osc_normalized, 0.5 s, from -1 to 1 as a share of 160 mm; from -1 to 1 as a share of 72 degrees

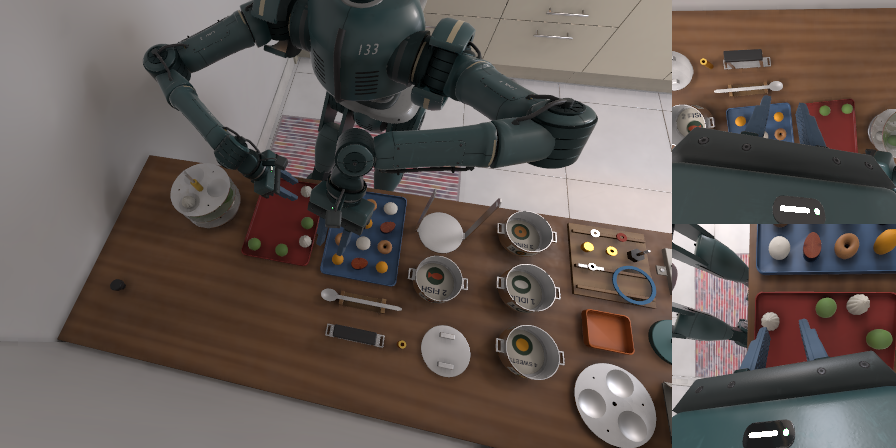R 379 -35 86, -24 44 -87, 86 51 1, 42. L 511 175 245, 51 0 -86, -1 -100 0, 36. Base. Camera 660 306 833, -30 -23 -93, -48 88 -6

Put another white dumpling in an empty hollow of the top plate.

[-0.219, 0.037, -0.055, 0.000, 0.000, 0.000, 0.24, 0.000, 0.000, 0.000, 0.000, 0.000, 0.000, 0.34, 0.000, 0.000, 0.000]
